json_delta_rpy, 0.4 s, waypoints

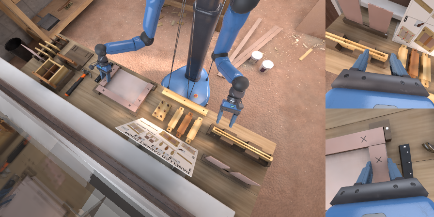R 554 -435 827, 42 1 -91, 0 -100 0, 44. L 471 419 927, 75 16 -64, 21 -98 0, 60. Base. Camera 797 289 1739, -26 -24 -93, -52 85 -7

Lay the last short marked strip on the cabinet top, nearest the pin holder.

{"right": {"position": {"x": 2.1, "y": -3.0, "z": -11.3}, "rotation": {"roll": -0.1, "pitch": -0.2, "yaw": 0.3}, "grip": 0.36}, "left": {"position": {"x": 0.1, "y": 0.1, "z": -0.1}}}
